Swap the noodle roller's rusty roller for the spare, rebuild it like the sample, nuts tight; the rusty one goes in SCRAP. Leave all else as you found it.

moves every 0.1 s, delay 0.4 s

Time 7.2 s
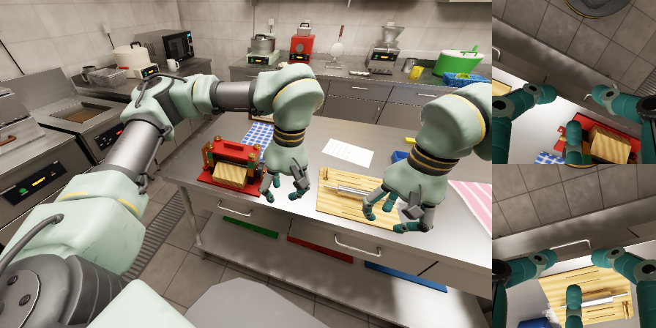C540 R580591315500600500457500590042t500471646i525514647m475514647e623544261 L523589331500600499422499437042t500529647i525486646m476486646e456542350 E531540

hold
hold
L499499498
hold
hold
L499499499
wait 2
B501502501
B505508503
B511517506
B517527510
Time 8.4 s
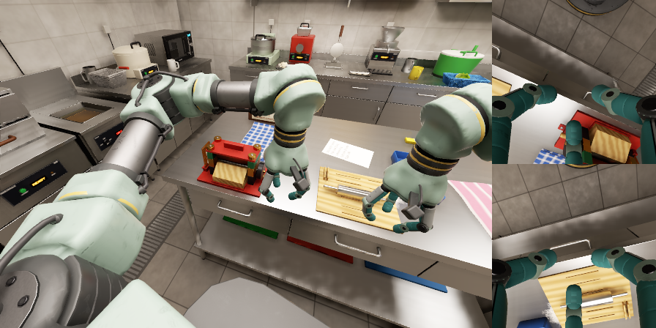C540 R580591315500600500457500590042t500471646i525514647m475514647e623544261 L523589331500600500422500437042t500529647i525486646m476486646e456541349 E531540

B522536514
B527544517
B532551519
B535556521
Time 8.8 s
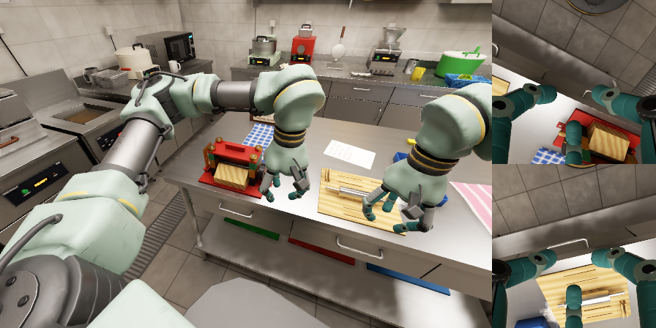C539 R579591316500600501457499590042t500471646i525514647m475514647e622544263 L523589332500600501422500437042t500529647i525486646m476486646e455541352 E531540

B536560523
B537561524
B537562523
B537560523
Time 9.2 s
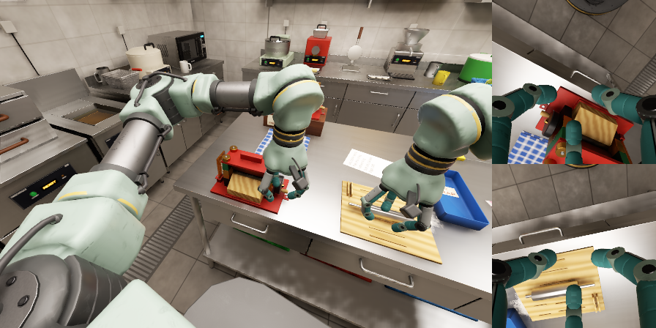C539 R579591316500600500456500590042t500471646i525514647m475514647e622544262 L523589332500600500422500437042t500529647i525486646m476486646e455541350 E531540

B534557522
B532551520
B528545517
B524538514
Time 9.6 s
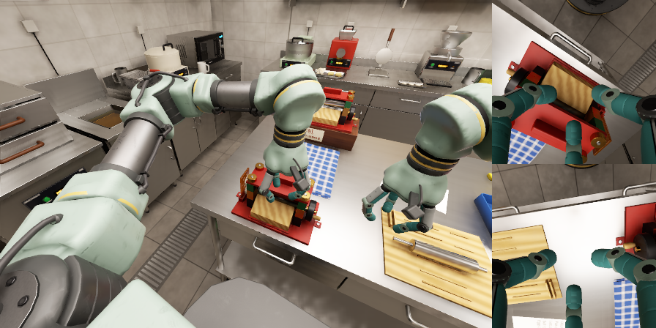C540 R580591315500600500457500590042t500471646i525514647m475514647e623544261 L523589331500600500422500437042t500529647i525486646m476486646e456541349 E531540

B518529511
B512519507
B505509504
hold
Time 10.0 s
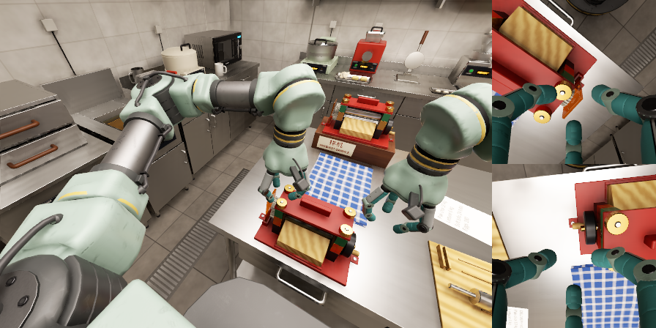C540 R580591314500600500456500590042t500471646i525514647m475514647e624544260 L523589330500600500422500437042t500529647i525486646m476486646e457541348 E531540

hold
hold
hold
hold
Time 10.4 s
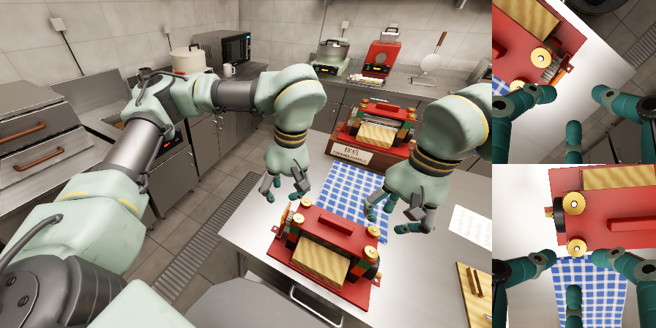C540 R580591314500600500457500590042t500471646i525514647m475514647e625544259 L523589330500600500422500437042t500529647i525486646m476486646e458540348 E531540

hold
hold
hold
hold
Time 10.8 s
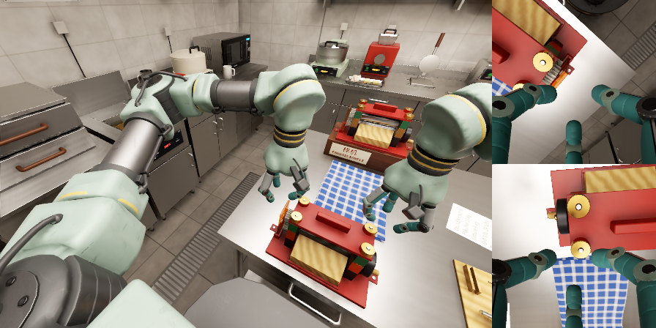C539 R580591315500600500457500590042t500471646i525514647m475514647e623544262 L523589331500600500422500437042t500529647i525486646m476486646e456541350 E531540

hold
hold
hold
L512502492500502500500
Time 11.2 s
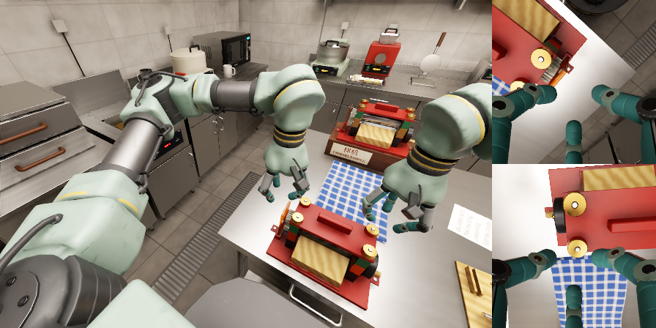C540 R580591315500600500457500590042t500471646i525514647m475514647e623544261 L523589331500600500422500437042t500529647i525486646m476486646e456541349 E531540

L525504485500505500500
L535506479500506500500
L535505480500506500500
L524504486500504500500
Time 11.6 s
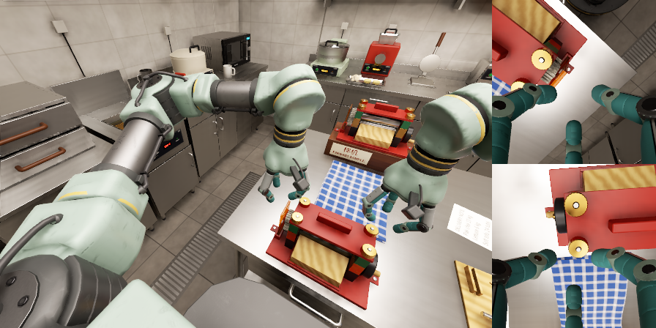C540 R580591315500600500457500590042t500471646i525514647m475514647e623544261 L523589331500600500422500437042t500529647i525486646m476486646e456541349 E531540

hold
L502500497
hold
hold
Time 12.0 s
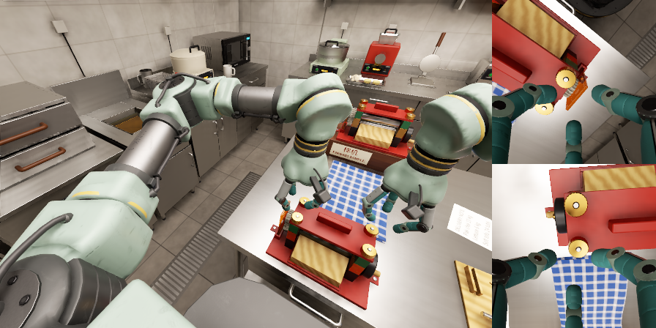C539 R580591315500600500457500590042t500471646i525514647m475514647e623544261 L533591325500600500418500443042t500529647i525486646m476486646e467541349 E531540

hold
E492501
E468504
E434508
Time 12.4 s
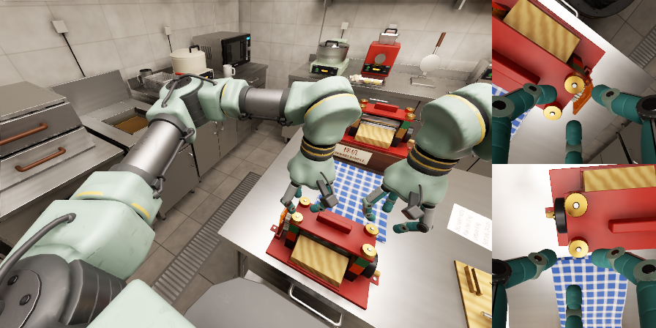C540 R580591315500600500457500590042t500471646i525514647m475514647e623544261 L535592324500600500417500444042t500529647i525486646m476486646e470541349 E531540

E401512
E382515
E383515
E404512
E439507
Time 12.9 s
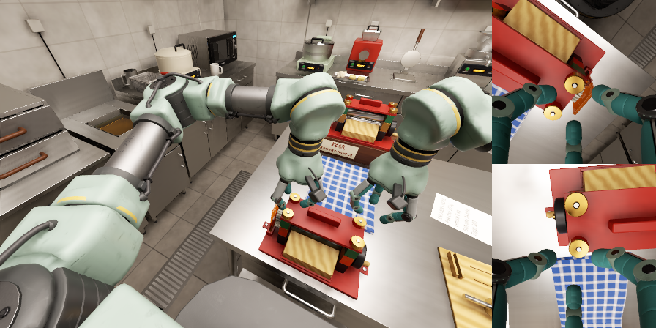C540 R571591322500600500448500586042t500471646i525514647m475514647e619544273 L526592327500600500423500436042t500529647i525486646m476486646e459541345 E526541

hold
hold
hold
hold
